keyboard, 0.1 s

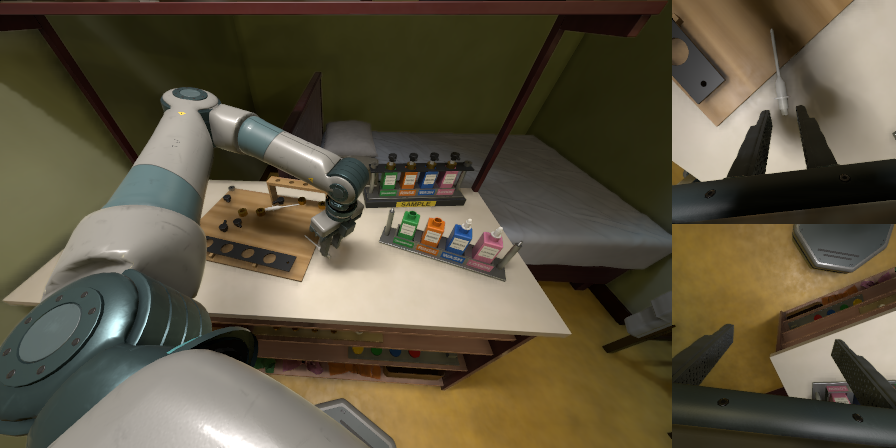R 449 296 78, 0 100 0, -83 0 56, 128. L -18 494 412, -15 97 17, 74 0 67, 33. Base. Head 34 44. Camera 554, 0 70 72, 100 0 0

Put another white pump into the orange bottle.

-
